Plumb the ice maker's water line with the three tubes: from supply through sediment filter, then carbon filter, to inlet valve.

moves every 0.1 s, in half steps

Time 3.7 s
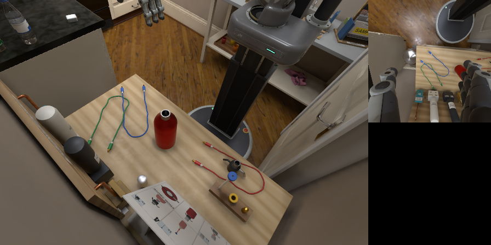C557 R468592431500600500577500436152t500408676i530590678m500590678r470590678e553474442

hold
Ri500503499r500503499
Ri500513494r500513494
Ri500520490r500520490
Ri500528483r500528483
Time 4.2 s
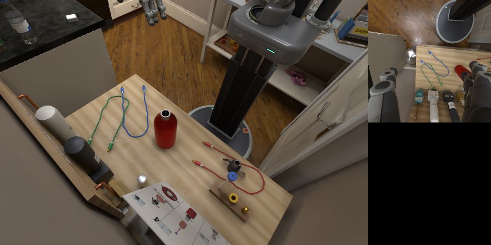C557 R468592431500600500577500436152t500408676i530606671m500590678r470606671e553474442

Ri500522485r500522485
Ri500512491r500512491
Ri500506495r500506495
hold
Rt500501500m500499500
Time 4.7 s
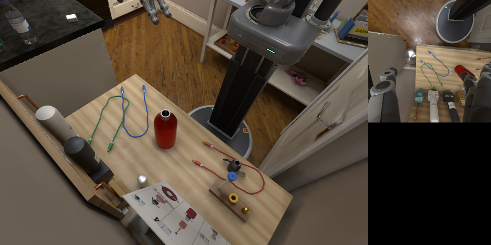C557 R468592431500600500577500436152t500407676i530623659m500590678r470623659e553474442

R494506499500508502500t500509500i500502498m500491500r500502498
R481514497501518506500t500512500m500488500
R470522493499526508500t500511499m500489499
R464528490500534510500t500509499m500490499
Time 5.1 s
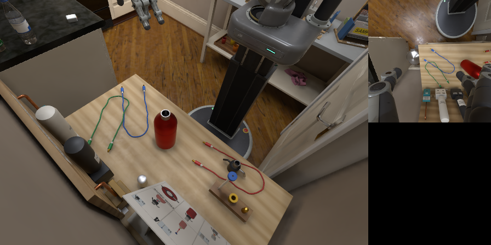C557 R463596430496600500566503425134t500420676i530622659m500577678r470622659e550475442

R460532488498538512500t500508500m500489500
R457534487496542515500t500507500m500488500
R457536483494544515500t500507500m500488500
R458536479492544515500t500507500m500488500
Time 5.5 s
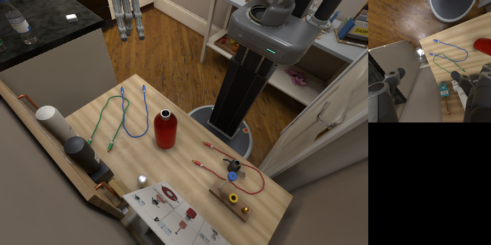C557 R454603427487599500541506409114t500427676i530622659m500564678r470622659e543478441

R458536477490542516500t500507500m500488500
R459536474488542516500t500508500m500488500
R461536472486542514500t500509500m500488498
R463536470486542512500t500509500m500488493
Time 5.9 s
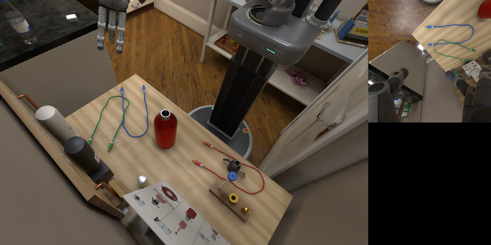C557 R444612420476597498505499400088t500436676i530622659m500548677r470622659e536481439

R464538467484542513500t500510499m500488487
R464538465482542513500t500510500m500487485
R468538463480540511500t500510500m500489489
R469536460477540510500t500509498m500490494
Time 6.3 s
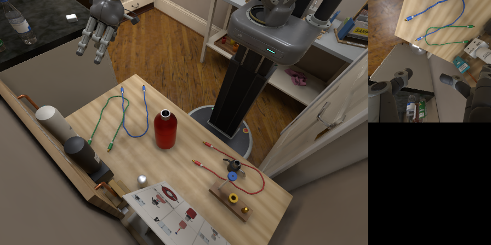C557 R436621412467594493473484405061t500447676i530622659m500532661r470622659e528486434

R471538458477540510500t500511491m500493498
R474538456475538508500t500512487
R478538453473538507500t500512484
R480540455473538507500t500512489
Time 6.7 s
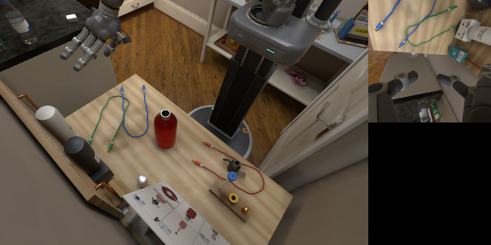C557 R431628404460591488450467419042t500461664i530622659m500526660r470622659e521491429

R484540452472536505500t500509494
R488540449470534503500t500507498
R490540449468534501500t500500502
R492542449467534499500t500500502i500501499m500490496r500501499
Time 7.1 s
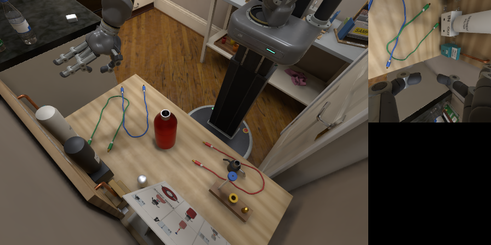C557 R427637392454587479432451445033t500470658i530622659m500526660r470622659e514498427

R495542446467532497500t500503500i500503497m500499500r500503497
R499542443467530495500m500501501
R503542445466530493500t500503499
R507542446464528492500i500504496r500504496
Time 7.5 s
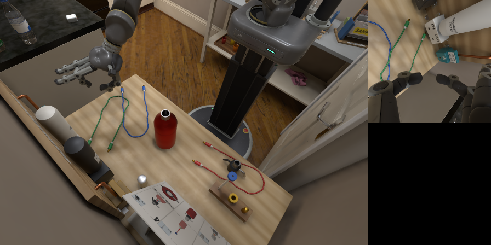C557 R427647380452582470420445477029t500472658i530622660m500524660r470622660e506508431

R511542445466526489500
R512544447465526487500
R516544449465524487500i500504496r500504496
R520544450467522487500i500503497r500503497
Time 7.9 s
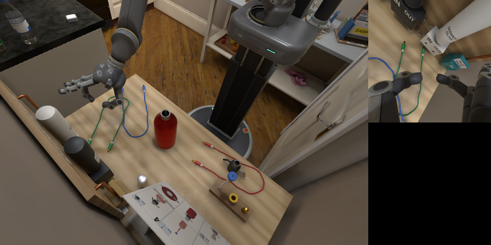C557 R430658367452577458413452512030t500472658i530622659m500525660r470622659e499522441

R523546454469520485500
R525548455469518483500
R525550457471518483500i500503497r500503497
R528550461475516482500
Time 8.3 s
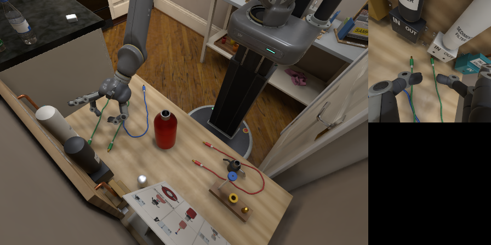C557 R435667358455574450411467532030t500472658i530621660m500525660r470621660e494541450

R529552465477512484500
R526550473480510487500r500503497
R519546483486508490500i500503497
R516542487490506491500
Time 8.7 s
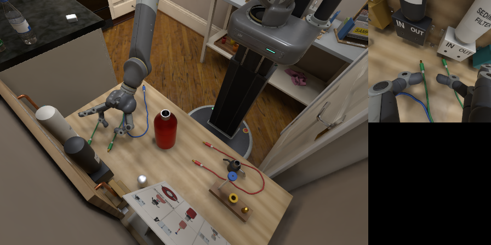C557 R440678351458571443412482543030t500472658i530620661m500525660r470620661e493558456

R513536492r500503497
R508528497498500498500i500503497
R504518499r500503497
Ri500503497r500503497
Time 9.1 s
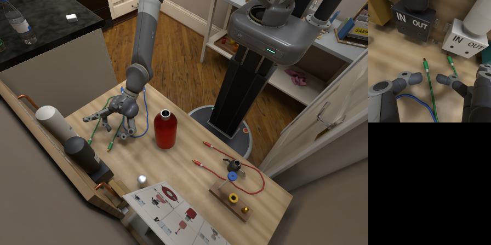C557 R442684350459570442412485545030t500472658i530618663m500525660r470618663e493566457

Ri500506494r500503497
Rr500503497
Rt500501500m500499500r500508493
R492504487498498500500t500505500m500495500
R480510465496496501500
